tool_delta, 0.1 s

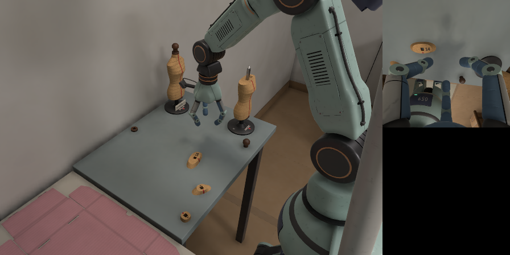R 59 622 852, 1 100 1, 82 -2 57, 57, tips 0 -37 147, 32 19 147, -32 18 147. Base. Camera 1576, 1 61 79, 100 -1 0

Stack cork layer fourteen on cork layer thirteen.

R480455540501500470501t500499500i500500500m499500500
